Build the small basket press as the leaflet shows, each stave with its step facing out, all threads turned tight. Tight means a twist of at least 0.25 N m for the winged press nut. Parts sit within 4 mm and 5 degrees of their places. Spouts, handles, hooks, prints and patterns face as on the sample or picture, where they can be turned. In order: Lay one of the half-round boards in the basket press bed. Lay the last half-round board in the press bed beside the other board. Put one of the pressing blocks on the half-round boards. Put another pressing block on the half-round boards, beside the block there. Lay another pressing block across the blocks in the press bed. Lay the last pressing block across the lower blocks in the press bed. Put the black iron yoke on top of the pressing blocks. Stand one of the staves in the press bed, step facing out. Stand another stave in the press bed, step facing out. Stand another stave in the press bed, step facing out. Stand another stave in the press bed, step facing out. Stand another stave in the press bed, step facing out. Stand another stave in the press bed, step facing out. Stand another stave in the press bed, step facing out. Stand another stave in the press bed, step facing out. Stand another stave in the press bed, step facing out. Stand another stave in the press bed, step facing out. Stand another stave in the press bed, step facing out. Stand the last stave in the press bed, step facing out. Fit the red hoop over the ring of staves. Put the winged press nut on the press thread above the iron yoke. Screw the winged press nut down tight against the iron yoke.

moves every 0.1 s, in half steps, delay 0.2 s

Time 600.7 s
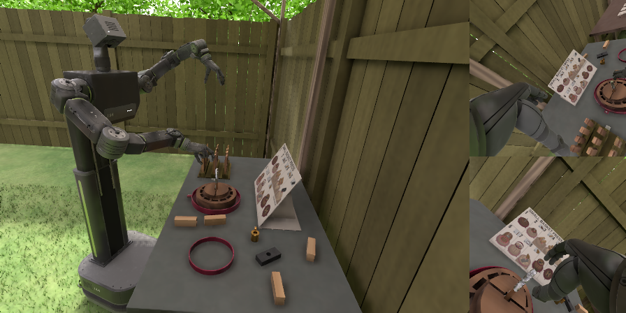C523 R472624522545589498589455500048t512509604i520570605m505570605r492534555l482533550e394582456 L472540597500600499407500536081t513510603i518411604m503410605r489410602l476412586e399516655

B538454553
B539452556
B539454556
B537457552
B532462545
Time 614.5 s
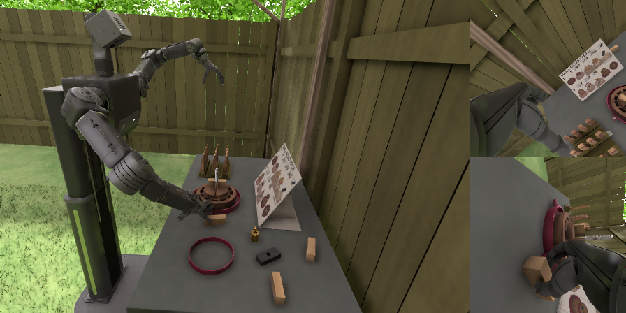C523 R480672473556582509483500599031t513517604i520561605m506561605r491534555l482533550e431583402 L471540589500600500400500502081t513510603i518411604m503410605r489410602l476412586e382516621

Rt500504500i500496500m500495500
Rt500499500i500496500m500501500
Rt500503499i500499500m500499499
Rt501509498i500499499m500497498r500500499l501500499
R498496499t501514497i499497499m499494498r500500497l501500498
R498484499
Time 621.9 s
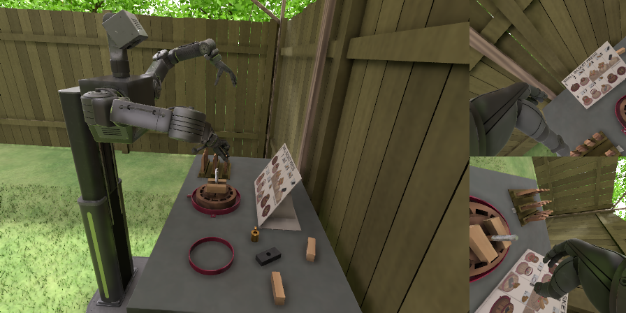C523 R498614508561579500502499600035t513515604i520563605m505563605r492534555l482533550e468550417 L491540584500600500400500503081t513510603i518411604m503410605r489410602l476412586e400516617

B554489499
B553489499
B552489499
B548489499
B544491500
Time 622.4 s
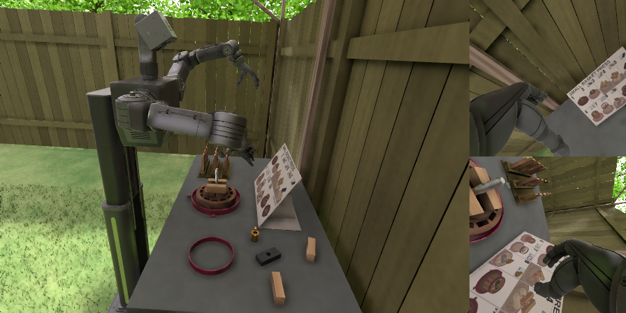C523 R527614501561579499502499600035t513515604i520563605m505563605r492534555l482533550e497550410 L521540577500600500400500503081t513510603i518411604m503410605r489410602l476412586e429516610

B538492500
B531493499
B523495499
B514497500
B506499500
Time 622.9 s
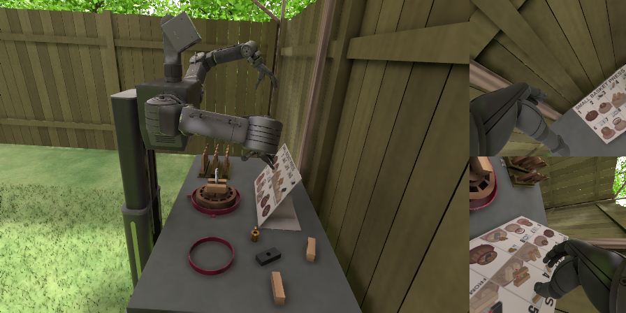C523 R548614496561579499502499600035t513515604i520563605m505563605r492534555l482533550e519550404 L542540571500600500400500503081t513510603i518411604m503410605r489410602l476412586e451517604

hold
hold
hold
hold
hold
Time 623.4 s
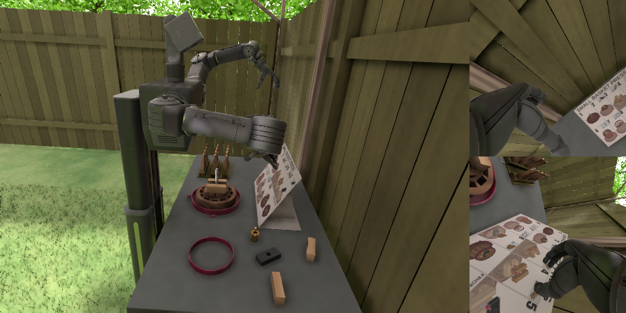C523 R550614495561579499502499600035t513515604i520563605m505563605r492534555l482533550e523550403 L543539571500600500400500503081t513510603i518411604m503410605r489410602l476412586e455517604

hold
hold
hold
R496498483500506504500t500495500i500506500m500506500
R498500462501514509500
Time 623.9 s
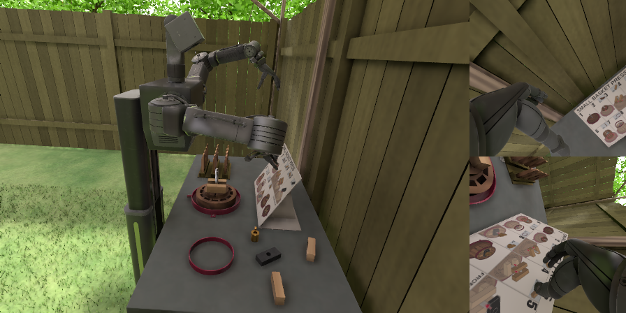C523 R551614495561579499502499600035t513515604i520563605m505563605r492534555l482533550e523550403 L544540571500600500400500503081t513510603i518411604m503410605r489410602l476412586e455516603

R497500432501526518500
R496500408505536526500
R493504387507546531500e462490422
R491510376510552534500
R491522371512552535500
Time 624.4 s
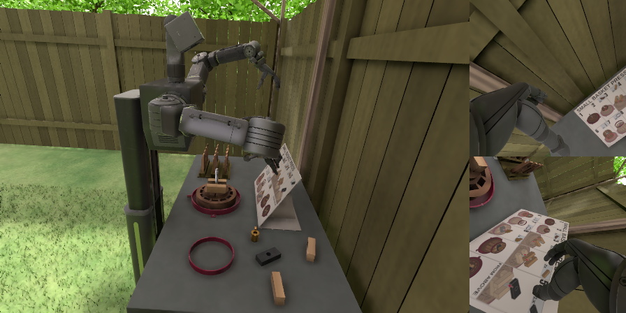C523 R550614483551586491519498598046t513510604i520569605m505569605r492534555l482533550e520550395 L544540571500600500400500503081t513510603i518411604m503410605r489410602l476412586e455516603

R493534372514552534500
R494550375515550532500
R495560377518548531500e429522429
R494564379519548527500e427520434
R492566380520548525500e428520443
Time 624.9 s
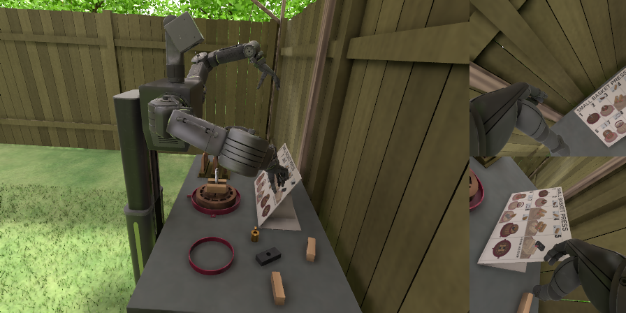C523 R548622455522597487556499583046t513510604i520569605m505569605r492534555l482533550e506552376 L544540571500600500400500503081t513510603i518411604m503410605r489410602l476412586e455516603

R492568380523548522500e428522449
R492568380524546520500
R493568379527546519500
R493566379527546517500
R493566379528546516500
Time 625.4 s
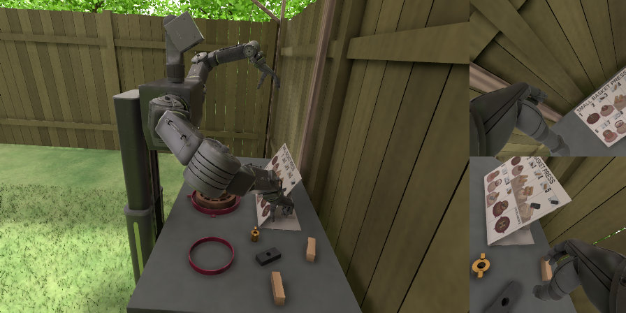C523 R546637429501600501582499557046t513510604i520569605m505569605r492534555l482533550e490556363 L544540571500600500400500503081t513510603i518411604m503410605r489410602l476412586e455516603

R490568380530548512500
R490568380530548510500
R489568382529546507500
R490560390528542505500
R493550405523536503500
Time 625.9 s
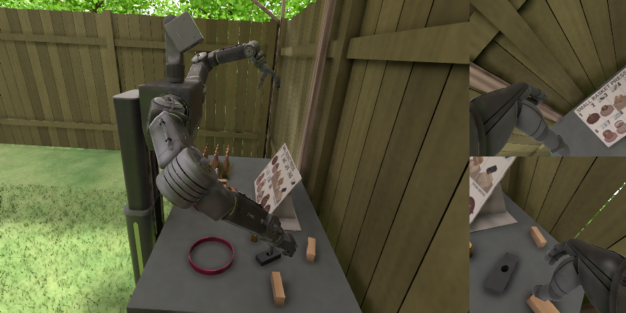C523 R544652403494597525597500524046t513510604i520569605m505569605r492534555l482533550e478560357 L544540571500600500400500503081t513510603i518411604m503410605r489410602l476412586e455516603

R496534429517526500500e509512506
R495522453511518500500
R494512476
hold
hold
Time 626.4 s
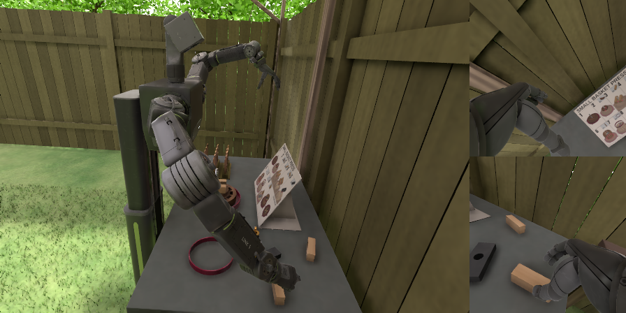C523 R543662386500591541600500502046t513510604i520569605m505569605r492534555l482533550e480561358 L544540570500600500400500503081t513510603i518411604m503410605r489410602l476412586e455516603

hold
hold
hold
R499500504
hold
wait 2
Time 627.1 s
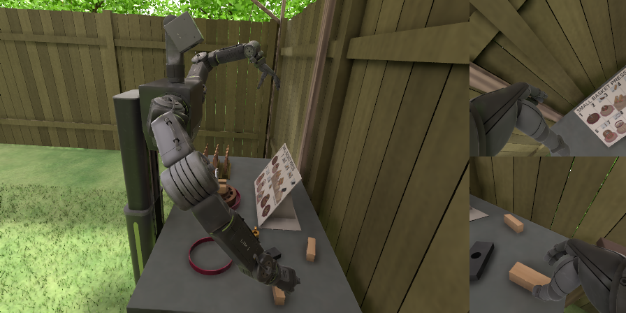C523 R543662386500591541600500501046t513510604i520569605m505569605r492534555l482533550e480561358 L544540570500600500400500503081t513510603i518411604m503410605r489410602l476412586e455516603

R497514501t500504500i500497500m500497500
R499528502502502501500t500505500i500495500m500495500
R500542500e511536515
R500544500t500503500i500498500m500499500
R498540499t500508499i500497500m500497499r500500498l500500498
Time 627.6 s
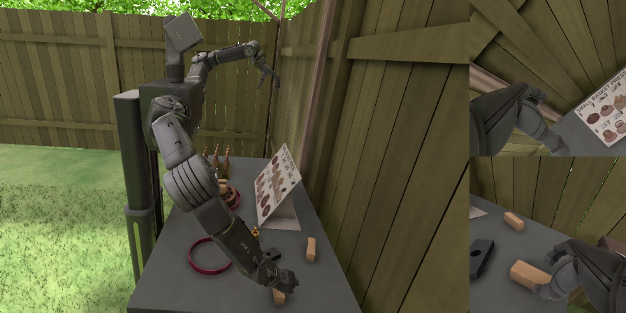C523 R543665386500591541600500501039t513514604i520566605m505566605r492534555l482533550e481563359 L544540571500600500400500503081t513510603i518411604m503410605r489410602l476412586e455516603

R497532501t500503500i500496500m500495500r499500500l500500499
R497518501t500503500i500496500m500496500r500500501l501500500
R497508501t500502501i500496501m500496501l500500501
Rt500503500i500496500m500496500r500500501
Rt500503500i500495500m500495500
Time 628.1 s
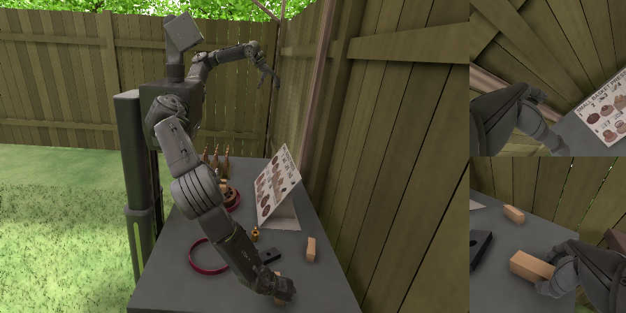C523 R543673386500591541600500500029t513519604i520561605m505561605r492534555l482533550e483570362 L544540570500600500400500503081t513510603i518411604m503410605r489410602l476412586e455516603

Rt500499500i500494500m500495500
Rt500503500i500498500m500499500
Rt501509498i500497499m500498499r500500498l500500499
Rt501515496i499497498m500497498l501500498
Ri499495498r500500497
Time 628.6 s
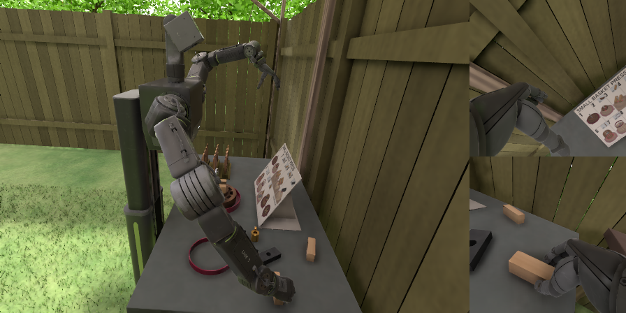C523 R543673386500591541600500500025t513519605i520557606m505557606r492534556l482533550e483570362 L544540571500600500400500503081t513510603i518411604m503410605r489410602l476412586e455516603

R498498499t501513497i499493498m500494498l501501498
R499498497t501511498r500500498l501500498
Rr500500498
Rr500500498l500500498
hold
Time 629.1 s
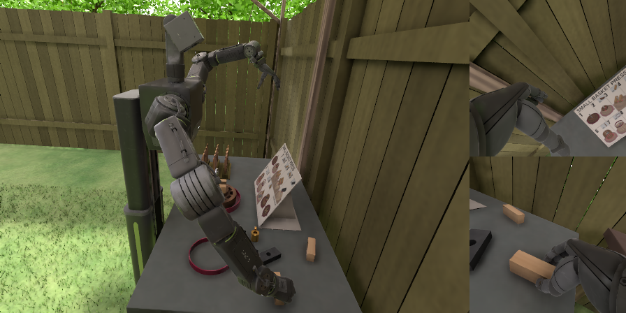C523 R543673386500591541600500500023t513521604i520558605m506558605r492534552l483533547e483570362 L544540570500600500400500503081t513510603i518411604m503410605r489410602l476412586e455516603

Rt501512497r500500498l500500498
hold
R497490501
R497478501r500501498l500501498
R497458501
R498440499
R497438501
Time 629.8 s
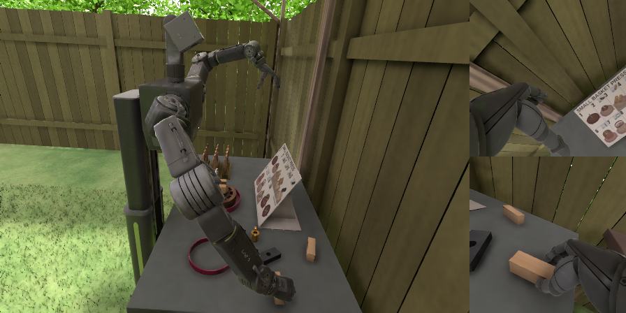C523 R544672386500591541600500500023t513521604i520557605m506558605r492534549l482533544e482569362 L544540570500600500400500503081t513510603i518411604m503410605r489410602l476412586e455516603

R497448501r500501499l500501500
R497468501
R497484501
hold
hold
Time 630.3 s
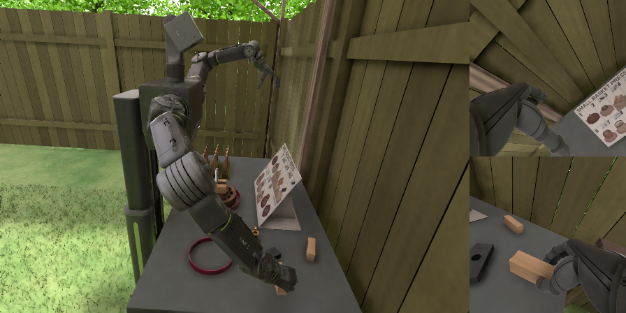C523 R543660386500591541600500500023t513521604i520557605m506558605r492535547l482535543e478561357 L544540570500600500400500503081t513510603i518411604m503410605r489410602l476412586e455516603

hold
hold
B495504500
B487512500
B478520500
R493492508498500499500 B471527501
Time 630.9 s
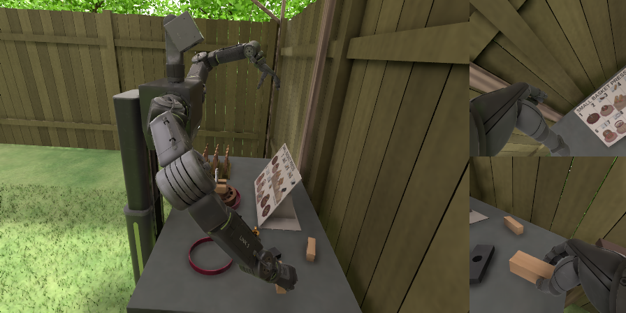C523 R543660386500591541600500500023t513521604i520557605m506558605r492535547l482535543e477561358 L544540571500600500400500503081t513510603i518411604m503410605r489410602l476412586e455516604

R493492508 B464533501
B458539501
B455542501
B453543501
B453543501
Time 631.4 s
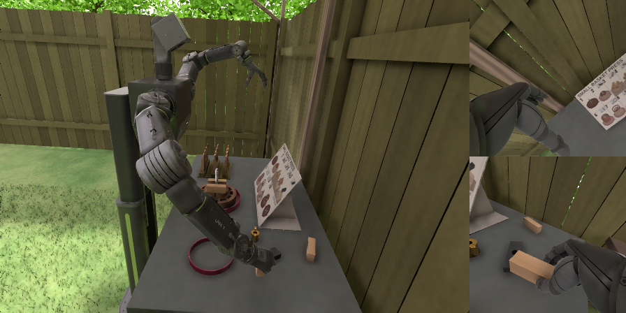C523 R526660403500591541600500500023t513521604i520557605m506558605r492535547l482535543e461561374 L527540587500600500400500503081t513510603i518411604m503410605r489410602l476412586e438517620

B455541501
B459538501
B463534501
B470528501
B478520500
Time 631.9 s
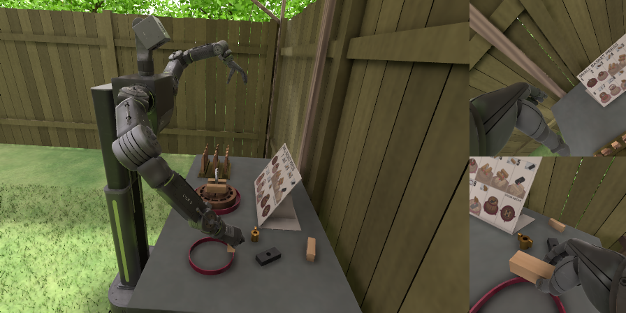C523 R502660427500591541600500501023t513521604i520557605m506558605r492535547l482535543e438561398 L502540612500600500400500503081t513510603i518411604m503410605r489410602l476412586e414516644

B487512500
B495505500
hold
hold
hold
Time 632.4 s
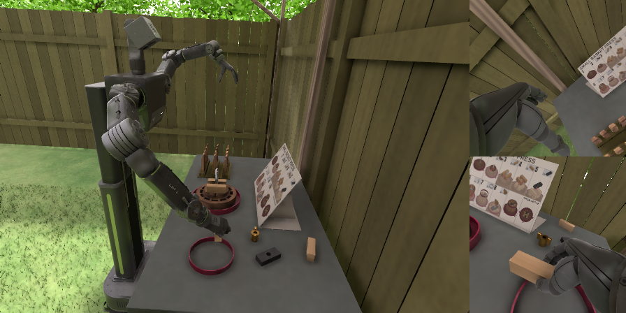C523 R492659437500591541600500501023t513521604i520557605m506558605r492535547l482535543e428561408 L491540622500600500400500502081t513510603i518411604m503410605r489410602l476412586e403516654

hold
hold
Rt502513497i499494499m499494498r499501499
hold
hold
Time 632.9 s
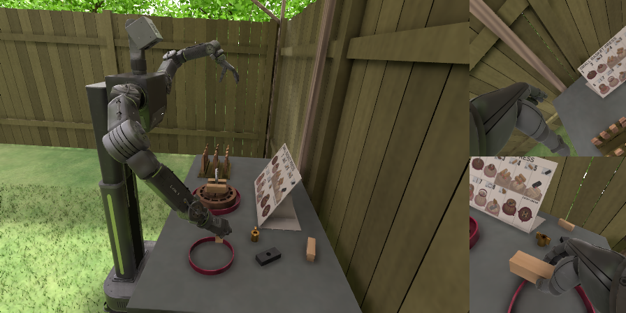C523 R493660437499591541600500501023t513521604i520557605m506558605r492535547l482535543e428561408 L492540622500600500400500502081t513510603i518411604m503410605r489410602l476412586e403516654

hold
hold
hold
R497490514
R499480530
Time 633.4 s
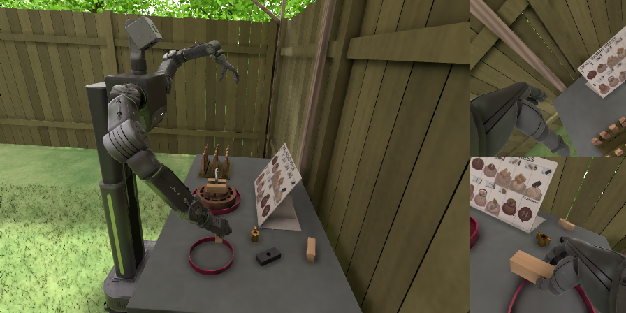C523 R493660437499591541600500501023t513522605i520558606m505558605r491536547l482535543e428561408 L492540621500600500400500502081t513510603i518411604m503410605r489410602l476412586e403516654

R500466554503500499500
R498452575
R496440595
R496430602503500499500
R499424605501500496500
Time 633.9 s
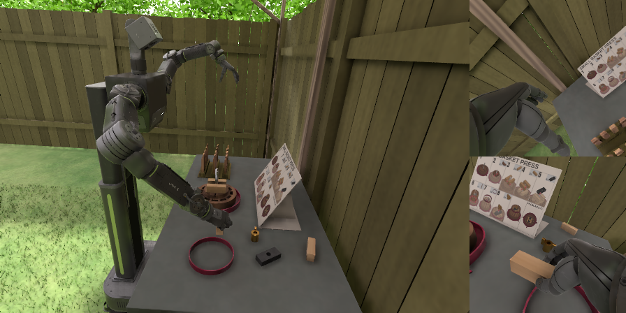C523 R493655445500591542600500501023t513522605i520558606m505558605r491536547l482535543e423562406 L492540621500600500400500502081t513510603i518411604m503410605r489410602l476412586e403516654

R502424608504500495500t500512496
R501426610
R500426612503500497500
R500426612503500497500
R498428613505500498500
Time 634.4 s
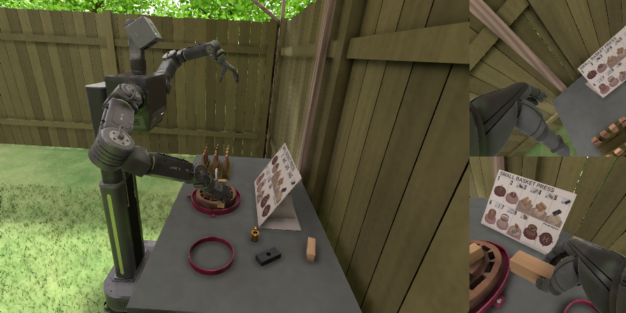C523 R493640469501590543600499501023t513522604i520558606m505558605r491536547l482535543e418567406 L492540622500600500400500502081t513510603i518411604m503410605r489410602l476412586e403516654

R498434613505500498500e555530530
R498442618503500497500e564536539
R499460622503500497500e573548555
R499482622503500497500e572558568
R497522604505500498500e555562567
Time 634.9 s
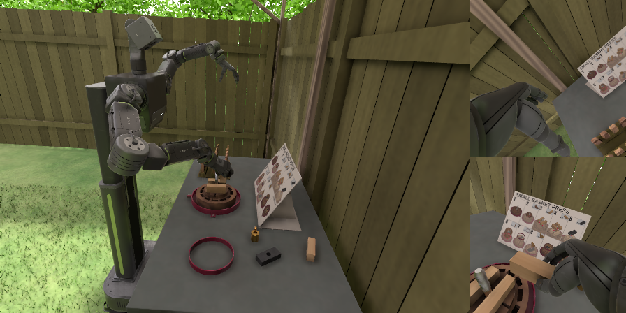C523 R493625494502589545600497500023t513521604i520558606m505558605r491536547l482535543e428573412 L492540622500600500400500502081t513510603i518411604m503410605r489410602l476412586e403516654

R497558578
R496582543
R497586518
R497570503
R496548499
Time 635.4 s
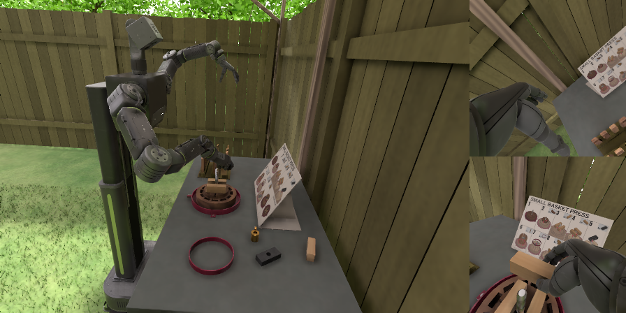C523 R493630516503588547600496500023t513521604i520558606m505558605r491536547l482535543e438586425 L492540622500600500400500502081t513510603i518411604m503410605r489410602l476412586e403516654

R497526497
hold
hold
hold
R494506500497504501500
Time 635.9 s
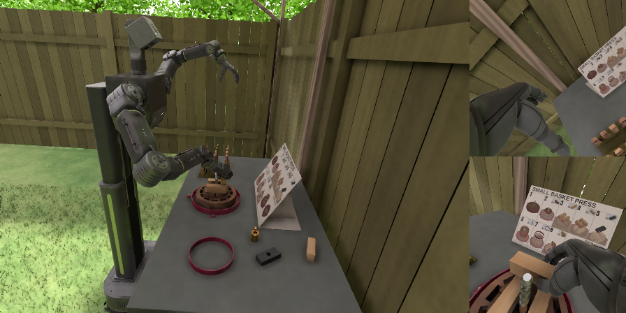C523 R493641516503588547600496500023t513521604i520558606m505558605r491536547l482535543e436591427 L492540622500600500400500502081t513510603i518411604m503410605r489410602l476412586e403516654

R489514500497506503500
R489520500499506504500
R489520500499506504500
R492518499
R494514498
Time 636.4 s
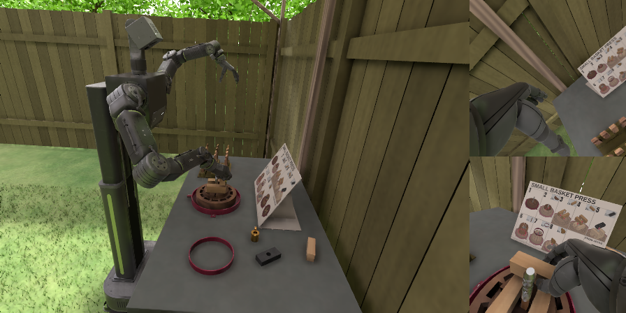C523 R492644516503589546600498497023t513521604i520558606m505558605r491536547l482535543e436593428 L492540622500600500400500502081t513510603i518411604m503410605r489410602l476412586e403516654

R499508497
hold
R498500499
hold
hold
Rt500506499i500496499m500497499
